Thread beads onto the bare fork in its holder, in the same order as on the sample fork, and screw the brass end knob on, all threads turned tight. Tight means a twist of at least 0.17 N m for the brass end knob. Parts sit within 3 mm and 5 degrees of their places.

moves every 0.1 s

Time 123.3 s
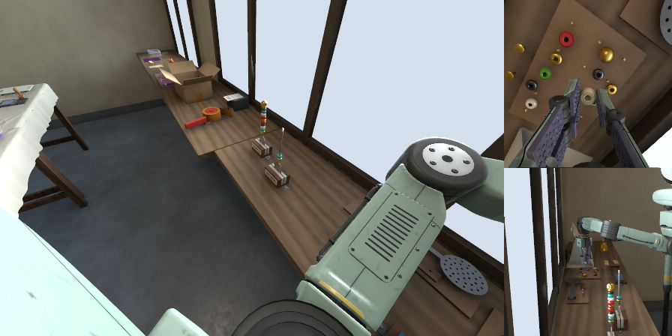C543 R643614249501600500546500589019e572554303

R465470540
R461478545
R460483547
R459484547
R459484546500501501500
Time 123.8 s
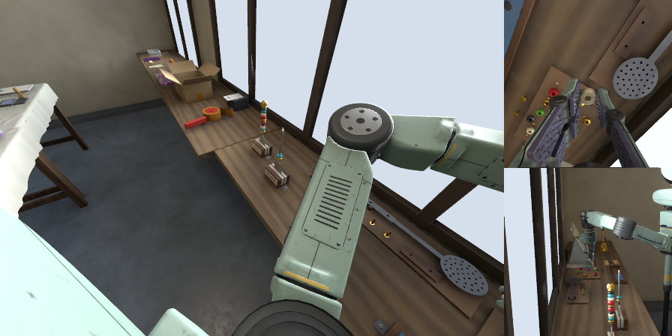C543 R623603271501600500546500589019e547547319

R460484546
R459484548
R460485546
R459484547e449505510
R459484548
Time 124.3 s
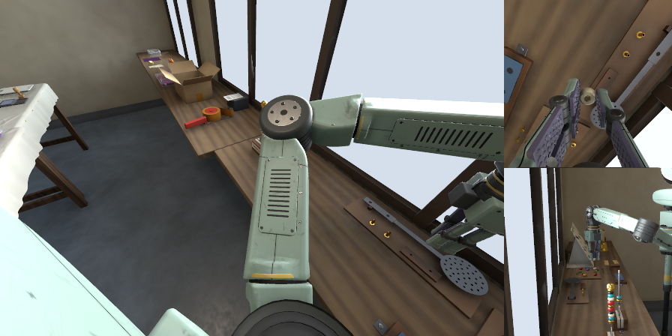C543 R599593299501600500547500588019e517547327

R459484548
R460484546500501501500
R460484546
R459484548
R459484547e460491488
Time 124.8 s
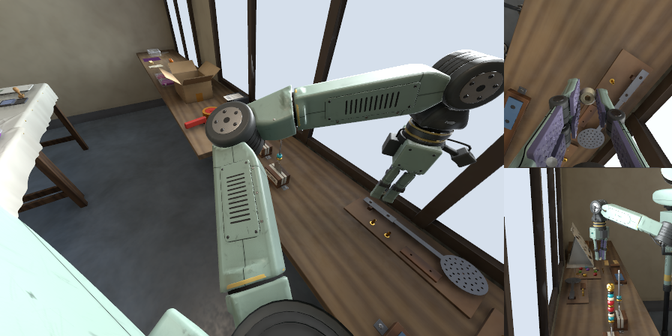C543 R577584324501600499548500588019e493550327

R459484547e463488486
R460483547
R460484548501501500500e475499491
R460485547e477488486
R459484546e482487487
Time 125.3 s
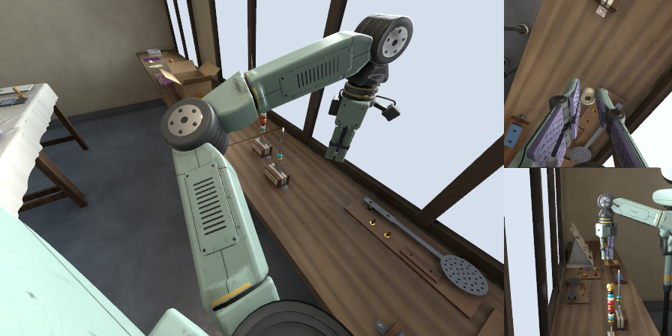C543 R554575349501600500549500587019e476546320

R459484546
R460486547
R461489546
R462491544501501501500
R467496538
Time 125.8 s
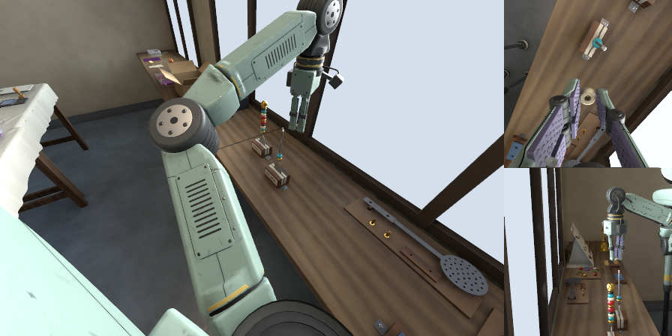C543 R533568373501600499549500587019e472545318

R474500531
R480501525
R487502517
R493502509
hold
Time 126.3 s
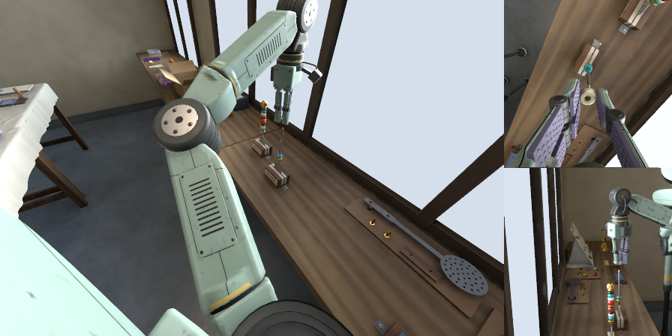C543 R525568383500600500550500587019e473545319

hold
hold
R502506500
R503511499
R502512499
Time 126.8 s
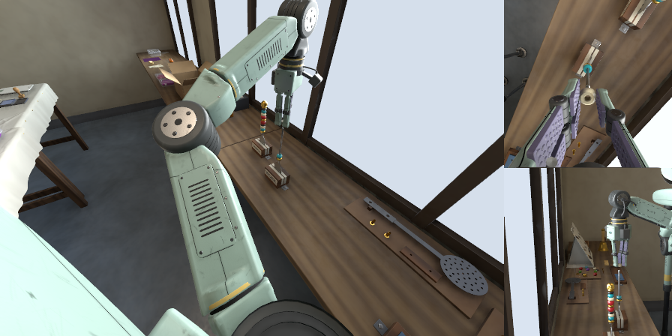C543 R526571382500600500550500587019e473546319

R501511500
R500510500
R500510500e496499497
R500511500e496496496
R500513500e496498497
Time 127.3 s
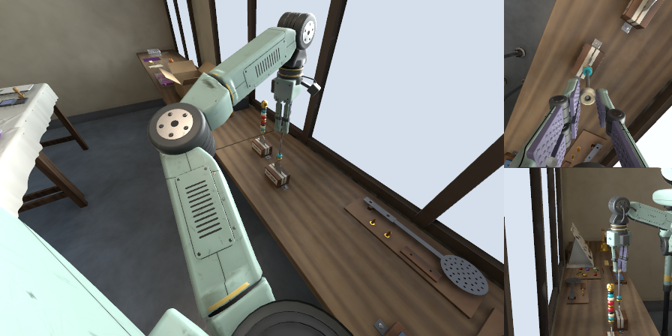C543 R526577382500600500549500587019e471547318

R500520500
R500527500
R500533500
R500535500
R500532500
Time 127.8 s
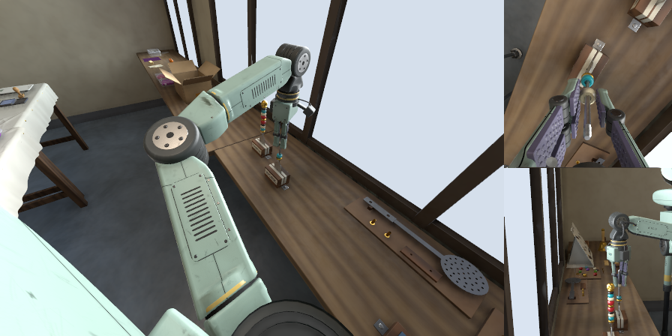C543 R526593382500600500549500587019e466553318

R500525500
R500515500
R500508500500500500510
R500504500
hold
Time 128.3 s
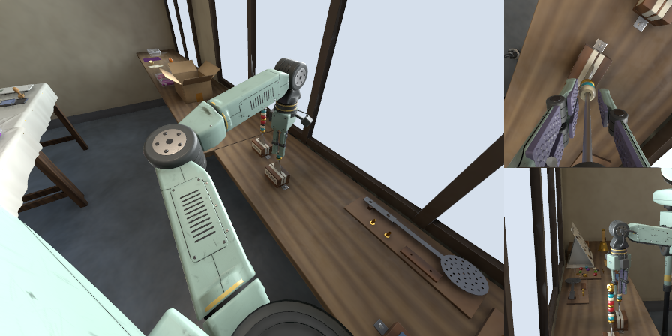C543 R526600382500600500550500587027e464557318

hold
hold
hold
R500486500
R500471500
R500460500
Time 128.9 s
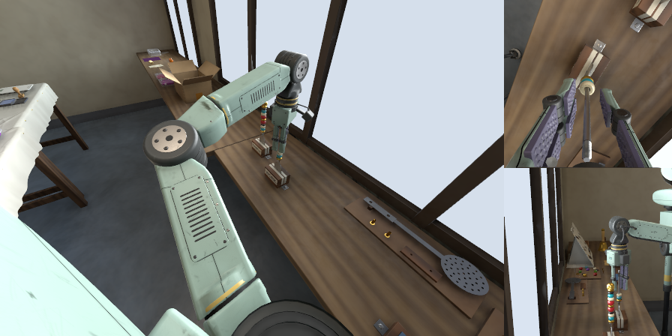C543 R526595382500600500549500587030e466554318

R501453499
R506446492
R513449481
R523469465
R532492452
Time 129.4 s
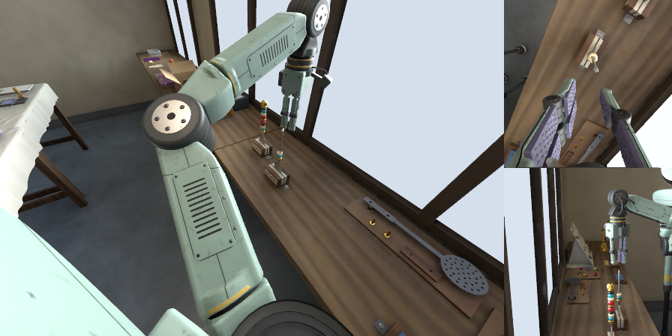C543 R531569374500600501550499587030e471542316

R536507446499501500500
R537513445
R536515447
R536516447
R537517447
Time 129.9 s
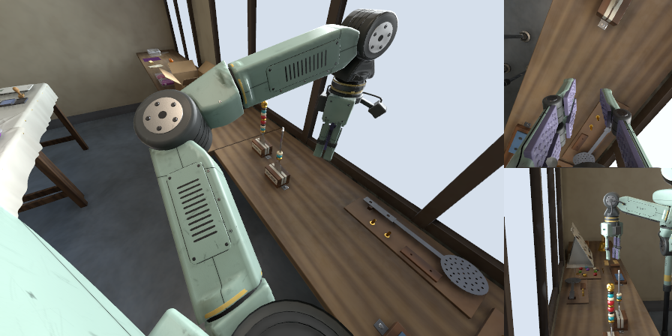C543 R551575345500600501550499586030e470540315

R538517445
R537517445
R537517445499501499500e526505514
R536517447e531507516
R537518447e539512519
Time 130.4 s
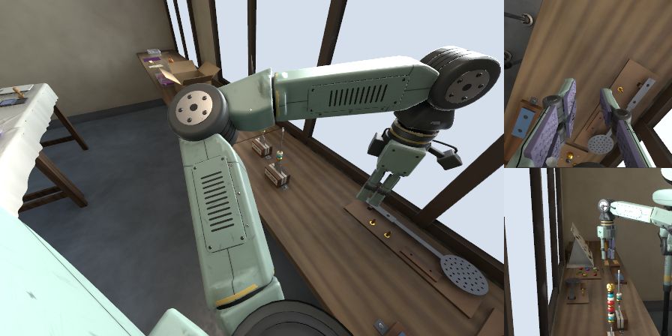C543 R572584316500600501551499586030e483540320

R537517446e544507515
R537517446e550508513
R536516447e554509510
R536516447499501500500e556505505
R536517446e562510502
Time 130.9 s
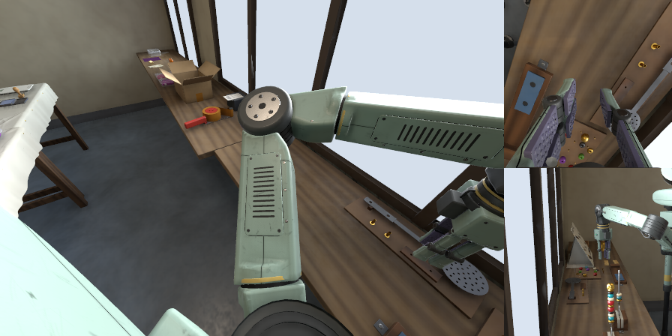C543 R592593287499600500551500586030e511543326

R536516447e562509496
R537517446e564509490
R537516446e565513486
R536516447500501499500e561511480
R537517446e558506473
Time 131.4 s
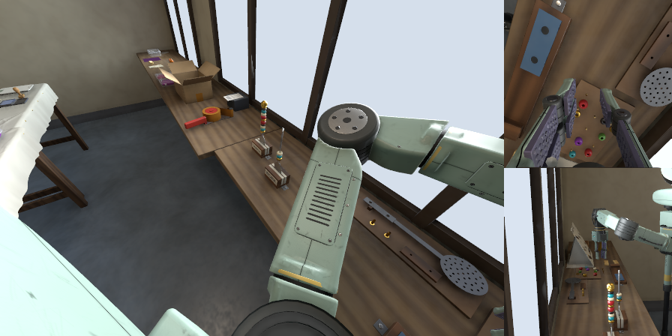C543 R612602258499600500552500585030e547548319

R537517446
R537516447
R535518451
R532522454
R525527463
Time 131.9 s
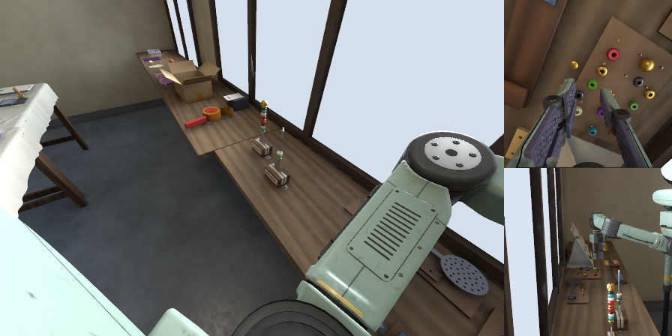C543 R631612230499600501552500585030e574551299

R517528477
R510526487
R505521495
R501512499
hold
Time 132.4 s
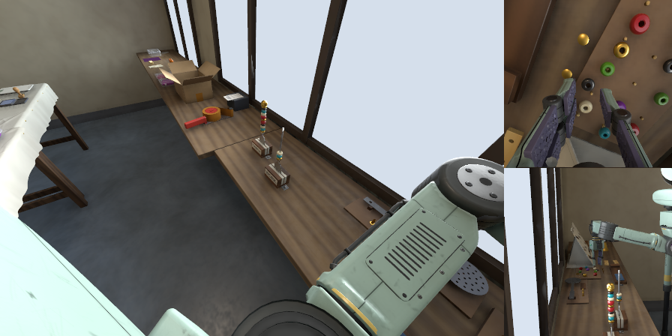C543 R636623223499600500552500585030e581557294

R500500501
hold
R501502500
R501509500
R501516500
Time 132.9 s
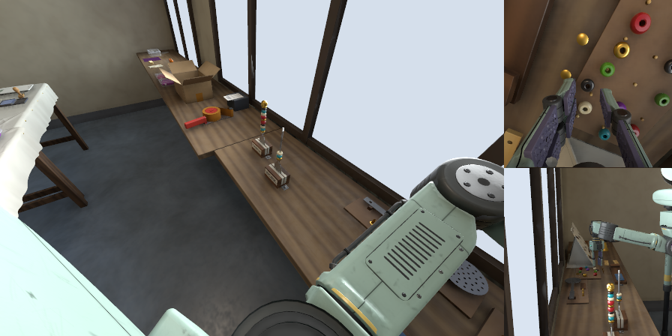C543 R636625223500600500552500585030e581558294

R501518500
R500516500
R500512501
R500514501500500499483
R501514502
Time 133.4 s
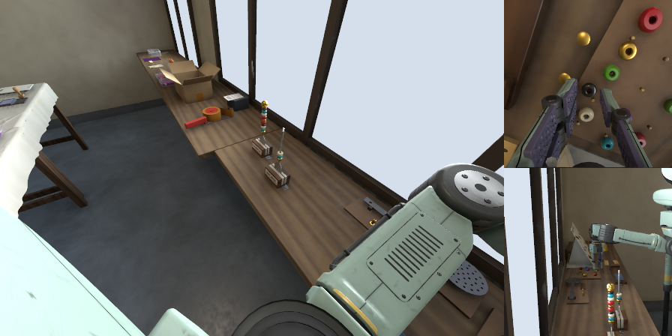C543 R636629222499600499553501585028e582560294

hold
hold
hold
hold
R501503500
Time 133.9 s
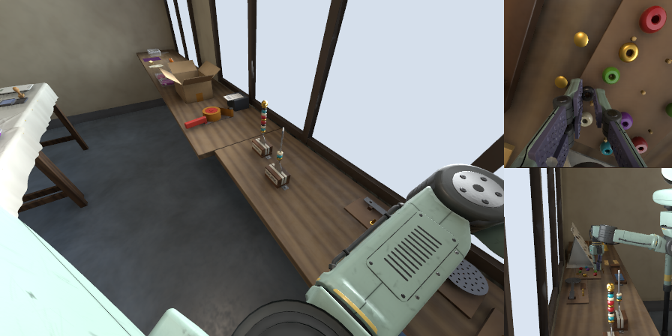C543 R636631223500600500552500585013e582561295

R501494500
R500483501
R498468503
R494459508
R485459522
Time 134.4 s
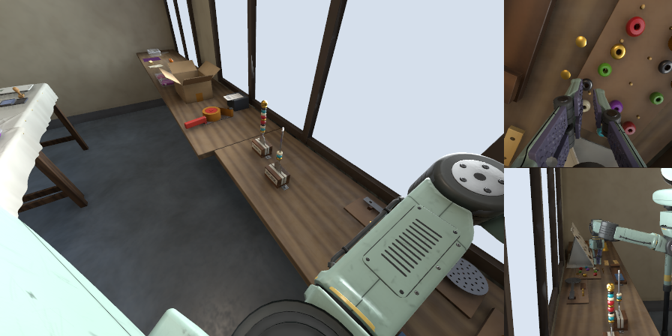C543 R635619224501600500552500585013e579555296

R475462537
R468471547
R465480552
R464483554e449498538
R463484554e447501534
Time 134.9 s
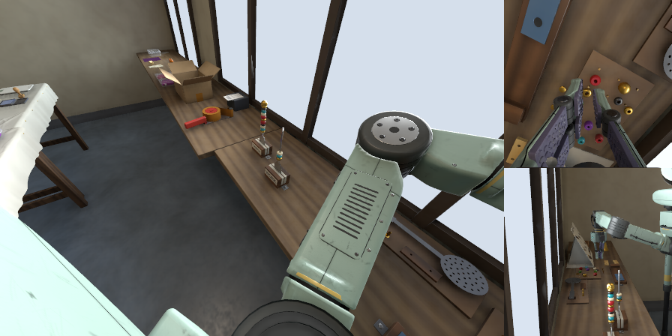C543 R620605246501600500552500585013e555548315

R463485553500499501500e445501529
R463484553e444502524
R463484554e443504520
R463484555e443506516
R463484553e446508511
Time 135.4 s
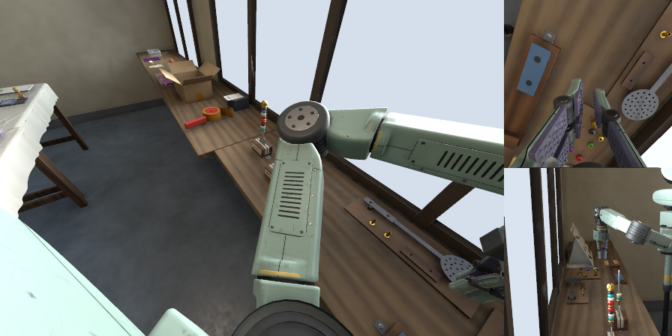C543 R598595278502600499552500586013e523551328

R463484554501499502500
R463484553e444495499
R463484554e443491494
R464484553e449493491
R464484554e452491487
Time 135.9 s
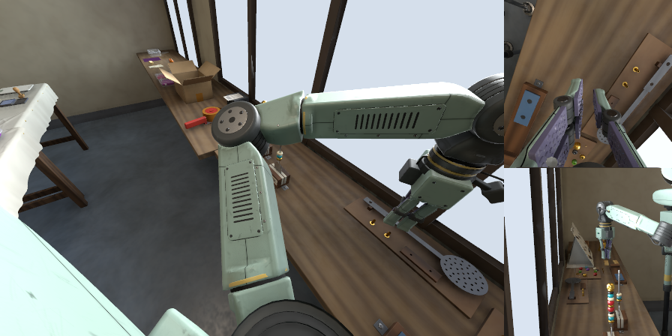C543 R578586307501600500551500586013e493550327

R464483553e458494487
R463483554500499500500e464494486
R464484554e469491485
R464484553501499501500e476495488
R463484553e483498491
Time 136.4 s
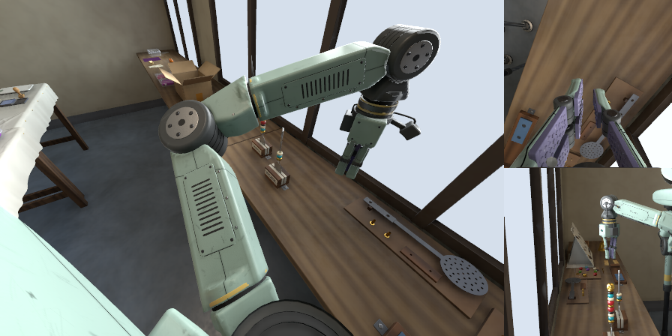C543 R558577336501600499550500587012e474547320

R464485553e486489488
R464485553e491487489
R464485553e497493495
R464488553501499500500
R466491550
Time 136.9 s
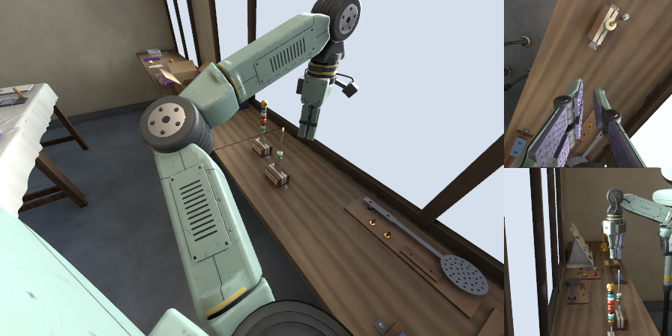C543 R538569365501600499549500587013e470543316

R470496544
R477500535
R482501528
R488502519
R494501510
